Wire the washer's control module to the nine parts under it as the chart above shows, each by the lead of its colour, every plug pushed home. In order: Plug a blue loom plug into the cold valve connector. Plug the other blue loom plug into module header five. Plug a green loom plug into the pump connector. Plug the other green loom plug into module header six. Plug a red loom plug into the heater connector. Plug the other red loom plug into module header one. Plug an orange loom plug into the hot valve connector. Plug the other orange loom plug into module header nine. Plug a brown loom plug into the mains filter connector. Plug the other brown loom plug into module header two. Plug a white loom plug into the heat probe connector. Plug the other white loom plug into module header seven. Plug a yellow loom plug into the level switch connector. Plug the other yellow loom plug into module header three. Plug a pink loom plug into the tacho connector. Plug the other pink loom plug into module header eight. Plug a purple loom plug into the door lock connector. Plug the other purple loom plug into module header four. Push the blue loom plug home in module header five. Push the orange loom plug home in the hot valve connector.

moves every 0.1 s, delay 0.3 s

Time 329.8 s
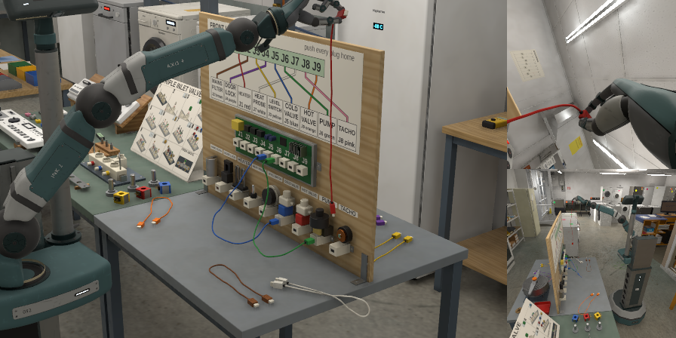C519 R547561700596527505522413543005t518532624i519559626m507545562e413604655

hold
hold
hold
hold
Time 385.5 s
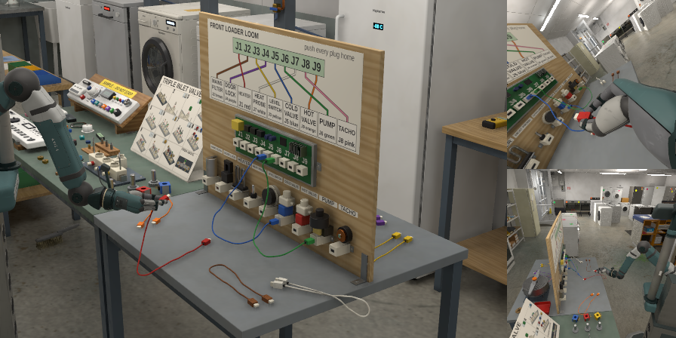C519 R428710784584517552551507414006t516531624i516560626m506545562e333621785

B436502465
B438502464
B441502466
B447502470
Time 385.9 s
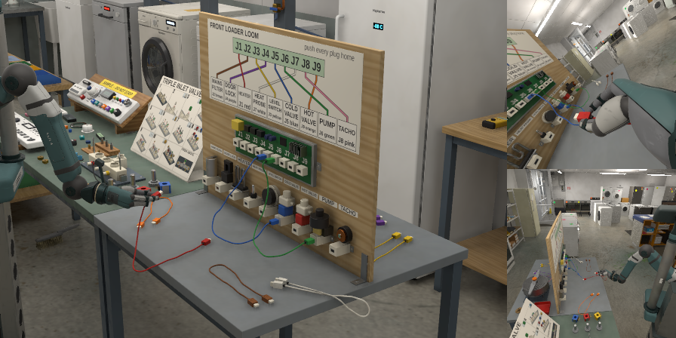C519 R421710792589517543543506410006t516531624i516560626m506545562e327621802

B456501475
B467501482
R500500499 B479501488
B491500496
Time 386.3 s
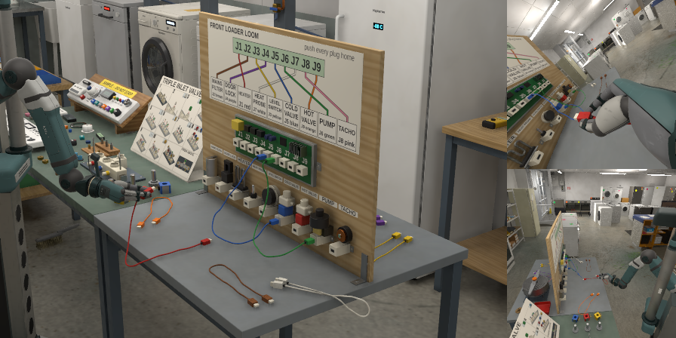C519 R414710801593517533533506406006t516531624i516560626m506545562e321621821

hold
hold
hold
hold
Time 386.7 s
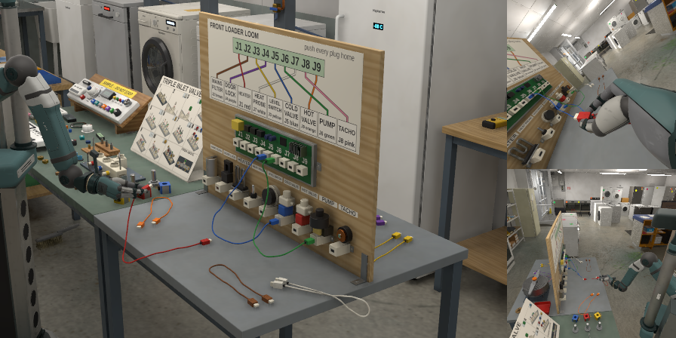C519 R412709806594517530529506405006t516531624i516560626m506545562e320621829

hold
hold
hold
hold
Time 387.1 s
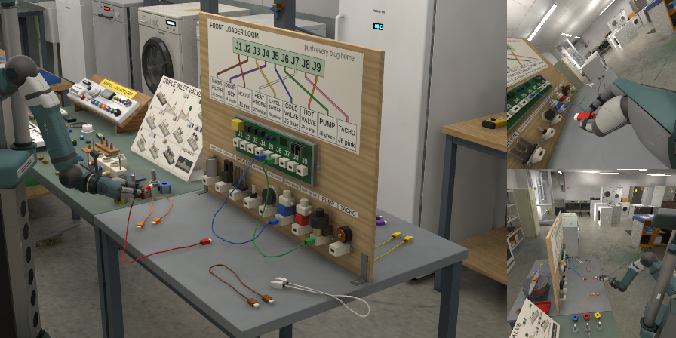C519 R412710805594517530530506405006t516531624i516560626m506545562e320621829

R514504504499498502500
R529509509498496504500
R543515515497495507500t500508498i502489496
R553518519497493508500t500510497i502488495
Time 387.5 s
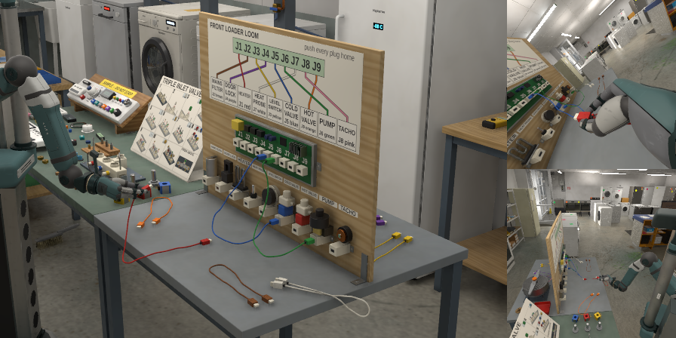C519 R412710805594517530529506405006t516531624i516560626m506545562e320621829

R556518522496493508500t500512497i502486495
R557519525496492508500t501515496i502485495
R556519527496492509500t502517495i503484494
R555518528496492508500t502519494i503482493
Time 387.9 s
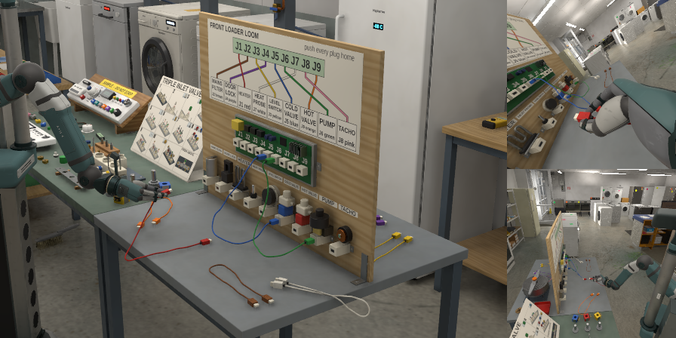C519 R429716811589526536536506407006t516531624i516559625m506545562e326629832

R551515529496493506500
R546512528498494504500
R533508522499496502500
R520504514
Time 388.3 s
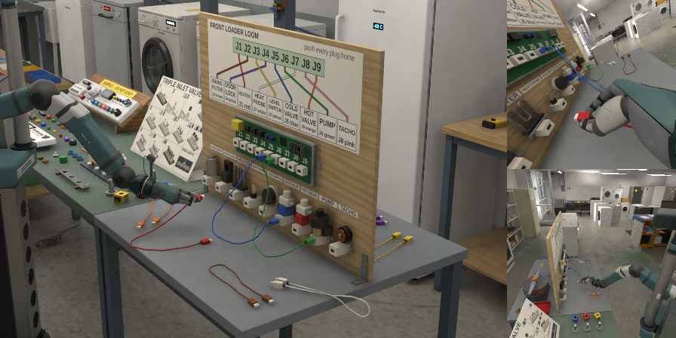C519 R454724822581539544546506411006t515531624i516559625m506545562e335644837

R509501505500499500500
R503500501t502513496i502488495
Rt501508498i501492498
hold
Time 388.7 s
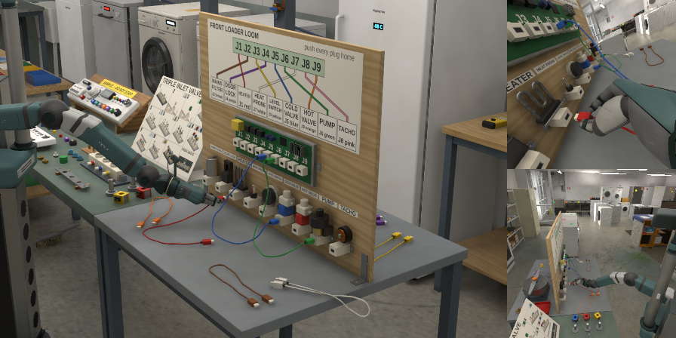C519 R468729832576543548551506414006t515531624i516558625m506545562e339659841

hold
R502499502
R504499504501500501500
R506500505
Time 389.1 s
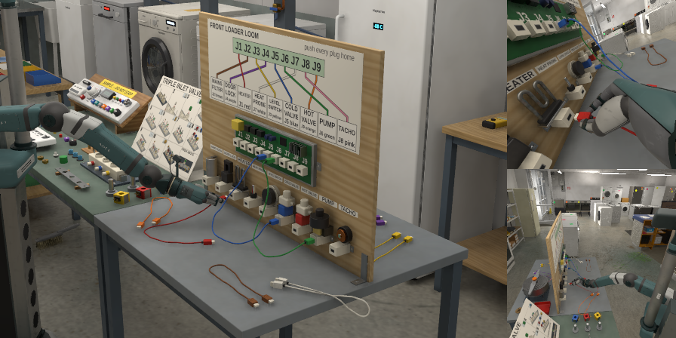C519 R470729832576543549552506415006t516531624i516559626m506545562e340661841

R506500504500499500500
R506499504
R504500503
R503499502503501496500
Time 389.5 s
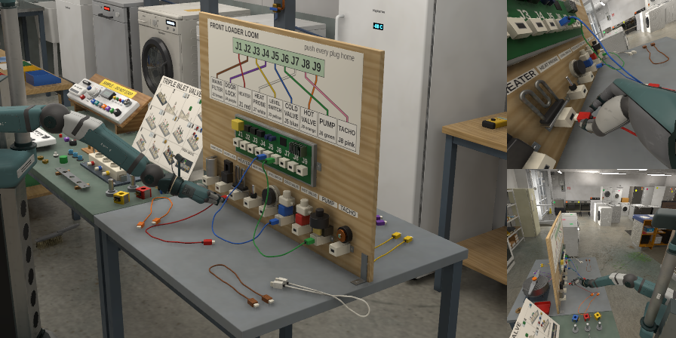C519 R472729834575544550552507415006t516531624i516559626m506545562e340663841

R502498502506502491500t502509498i502490497
R501499503507502489500t503511497i502488496
R500501502507502488500t503513496i502486495
R500502501507502488500t502515495i502485494
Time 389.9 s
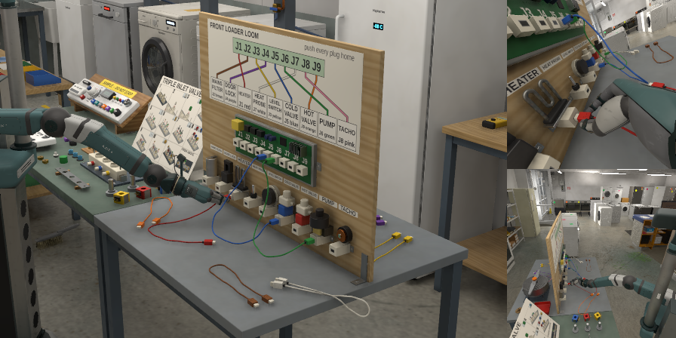C519 R473728835576541550552507415006t515531624i516559626m506545562e340666842

R501501501506501489500t501517494i503482493
R501500501504501493500t502519494i504480493
hold
hold
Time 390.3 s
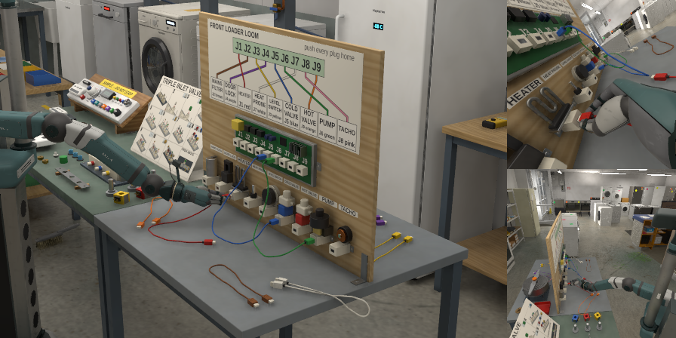C519 R474728835583523551551507414006t515531624i516559626m506545562e340671842

Ri501480492
Rt503522492i501477489m500500501
Rt504528489i502471486
Ri504471486
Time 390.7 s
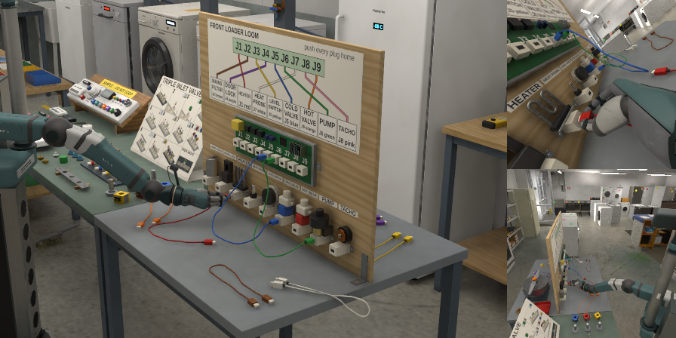C519 R474728835585516551550507414005t514532624i519559626m506545562e340674842

Rt505529489
R501499501
R502499502
R503499503
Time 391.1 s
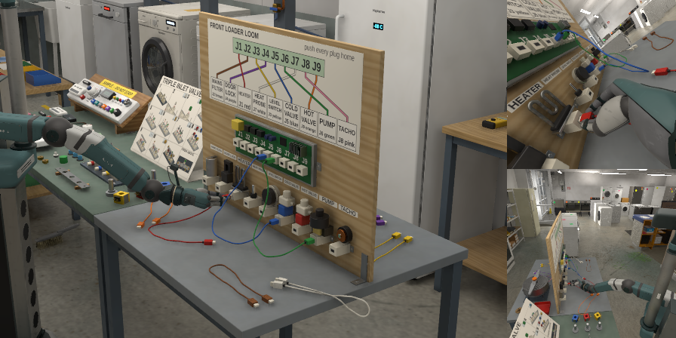C519 R474728835585516551550507414005t513532624i516558626m506545563e340674842

R504499503
R504499503
R504499503500500500500
hold
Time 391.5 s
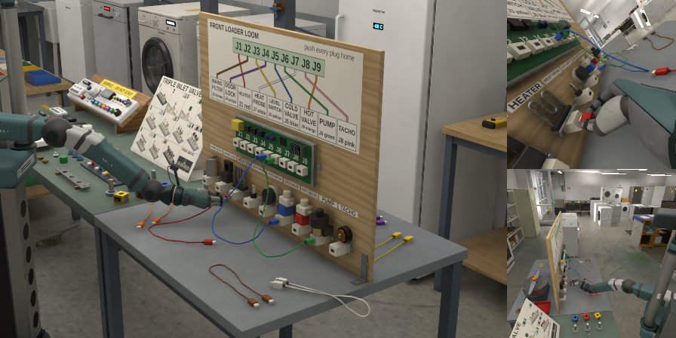C519 R474728836585516551550507414005t513532624i516558626m506545563e340674842

R504499504
hold
Rt506532486i506468483
Rt506534485i507466482
